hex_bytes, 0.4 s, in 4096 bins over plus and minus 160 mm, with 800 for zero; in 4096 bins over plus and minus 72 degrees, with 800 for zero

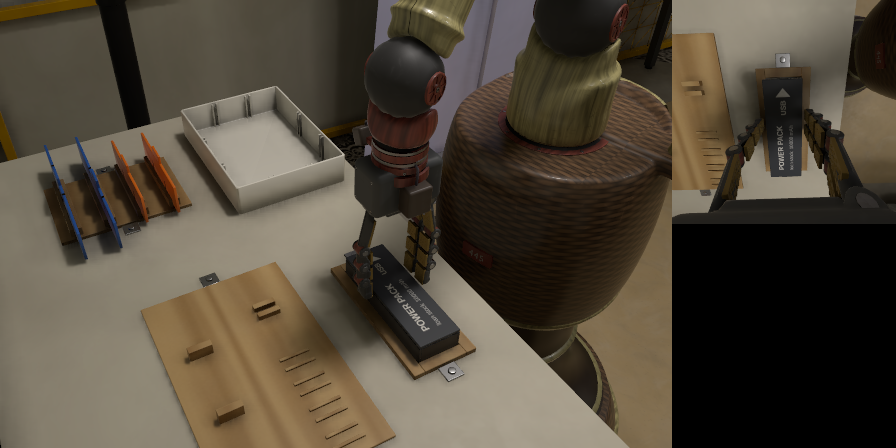R 67 600 627, 0 100 0, 88 0 48, 66. Camera 650, 0 64 77, 100 1 0

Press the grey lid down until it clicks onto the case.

7FD8007538008008007FF
